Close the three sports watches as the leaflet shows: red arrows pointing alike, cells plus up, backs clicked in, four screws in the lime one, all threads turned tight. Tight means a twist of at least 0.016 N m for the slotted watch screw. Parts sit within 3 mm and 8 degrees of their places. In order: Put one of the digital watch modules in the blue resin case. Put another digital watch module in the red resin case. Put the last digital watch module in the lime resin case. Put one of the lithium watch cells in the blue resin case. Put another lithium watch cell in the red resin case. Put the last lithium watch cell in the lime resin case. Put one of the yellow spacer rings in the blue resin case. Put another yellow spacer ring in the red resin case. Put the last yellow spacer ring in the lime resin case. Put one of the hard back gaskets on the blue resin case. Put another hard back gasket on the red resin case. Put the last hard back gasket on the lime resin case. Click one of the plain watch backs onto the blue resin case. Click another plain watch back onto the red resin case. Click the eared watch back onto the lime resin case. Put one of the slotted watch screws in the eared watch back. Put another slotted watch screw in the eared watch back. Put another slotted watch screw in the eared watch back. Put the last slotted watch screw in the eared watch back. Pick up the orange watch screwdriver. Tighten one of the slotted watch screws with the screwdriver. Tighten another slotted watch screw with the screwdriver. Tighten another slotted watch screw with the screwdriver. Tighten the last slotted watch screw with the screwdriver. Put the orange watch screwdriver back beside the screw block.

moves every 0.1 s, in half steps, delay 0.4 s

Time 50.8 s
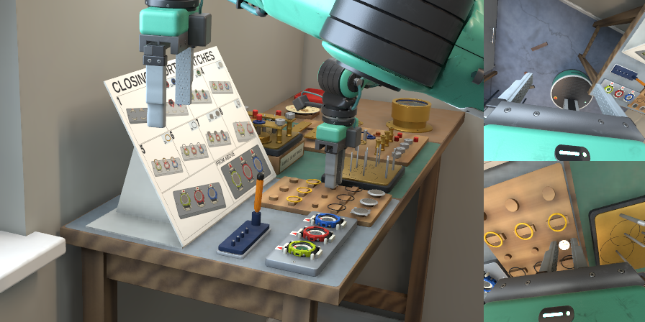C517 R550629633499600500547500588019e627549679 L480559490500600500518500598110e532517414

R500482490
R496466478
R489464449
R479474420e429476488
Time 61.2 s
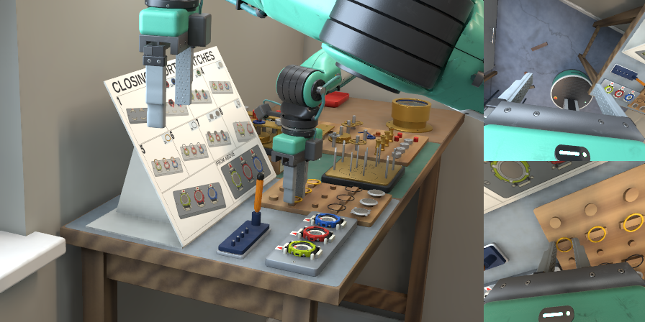C517 R529629610500600500555500584029e595545669 L480559490500600500518500598110e532518415

R537482421
R541494412e457488478
R539500418
R533502430
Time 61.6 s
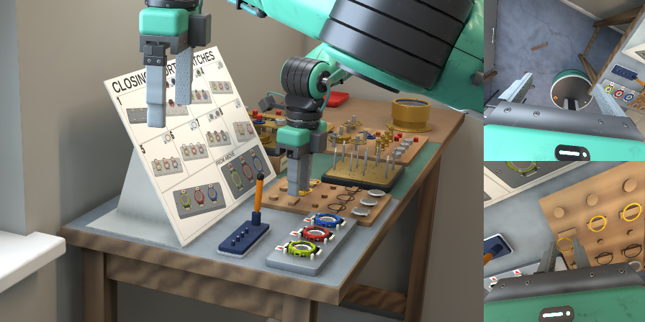C517 R532623603500600500555500584029e593542668 L480559490500600500518500598110e533518415

R524508451
R515512471
R509508487
R505502496
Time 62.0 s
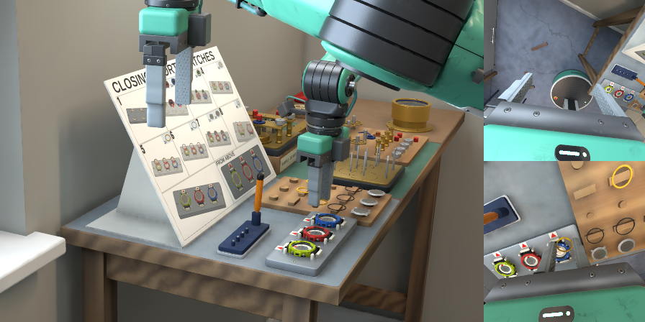C517 R540622586500600500555500584029e585541663 L479559490500600500518500598110e532517414

hold
hold
R502506501
R502512501
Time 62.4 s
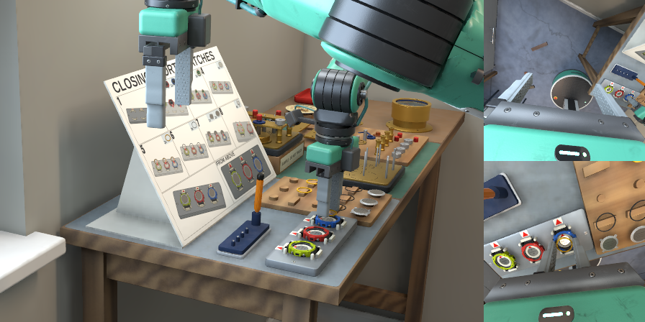C517 R542624583500600500555500584029e582542661 L480559490500600500518500598110e532517414

R502512501
R500506500
R500502500
hold
hold
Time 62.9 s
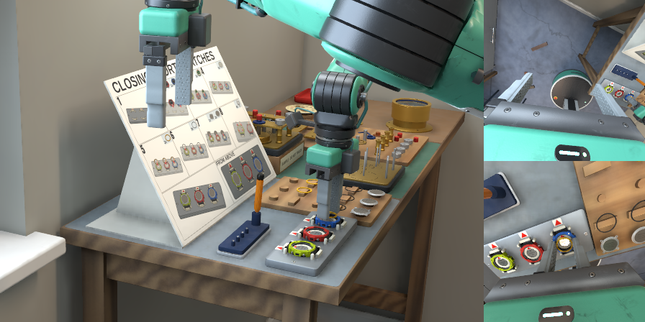C517 R542626583500600500555500584029e582543661 L479559490500600500518500598110e532517414

R500498500
hold
hold
R503498499
hold
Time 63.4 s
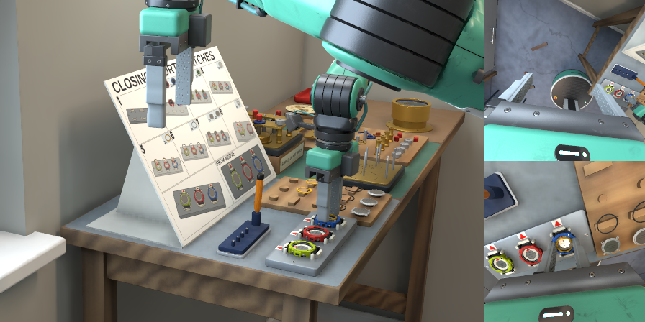C517 R542626583500600500555500584029e582543661 L480559490500600500518500598110e532517414

R503498499500500500504
hold
hold
hold
hold
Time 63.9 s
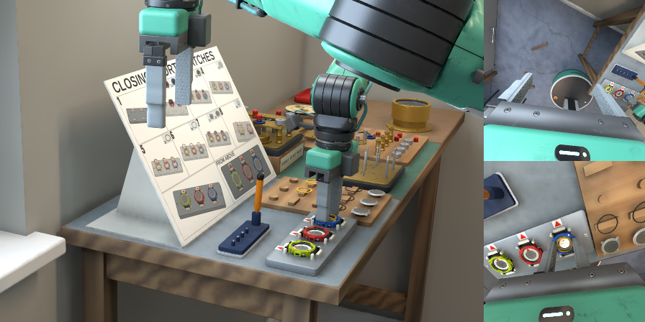C517 R542626583500600500555500584033e582543661 L480559490500600500518500598110e532517414

hold
R499488504
R499476516
R494476544
R490484571
R488492589
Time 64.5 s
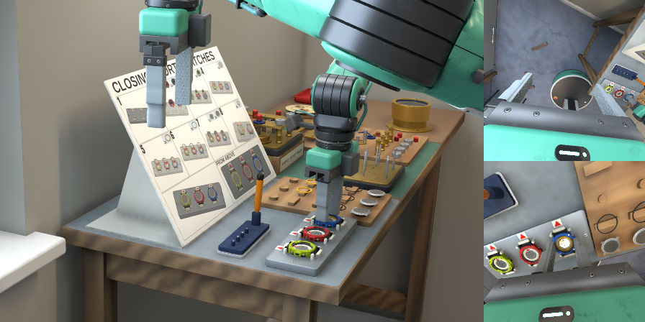C517 R542625584500600500555500584033e582543662 L479559490500600500518500598110e532517414

R487496597e563502531
R486498599
R486498595
R487504583
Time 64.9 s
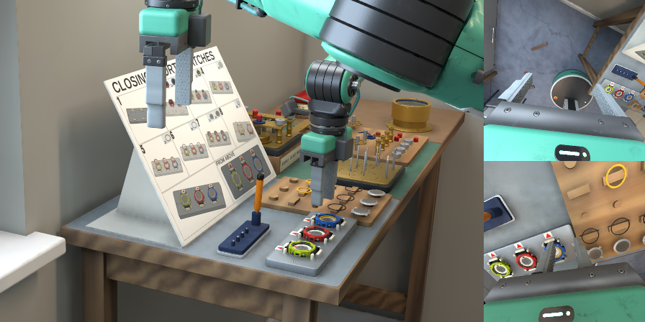C517 R539622597500600500555500584033e593543668 L480559490500600500518500598110e532517414

R489510570
R494516544
R498520521
R500514507
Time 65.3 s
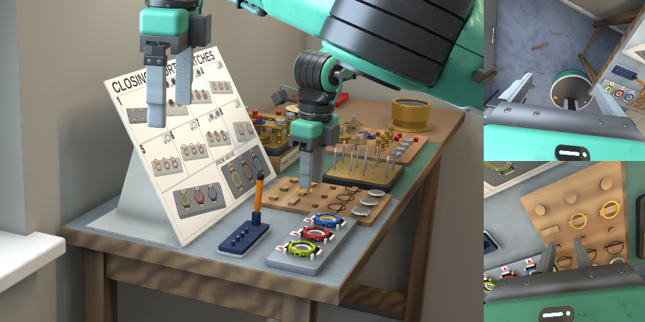C517 R536622617500600499555500584033e606544674 L480559490500600500518500598110e532517414

hold
hold
hold
R502504497
